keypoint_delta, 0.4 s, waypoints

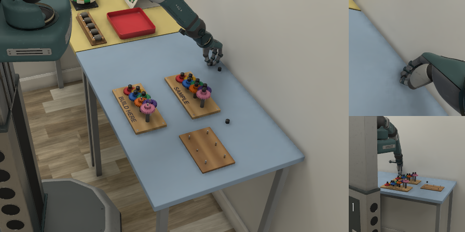R 209 1079 1529, 0 100 0, 81 0 59, 4, tips 16 39 124, 24 58 125, 5 57 125. Base. Camera 1096, 4 67 74, 100 -6 0

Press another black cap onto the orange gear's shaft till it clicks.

R486468472503501503496501496t502522491i497487495m500489494 B500500500
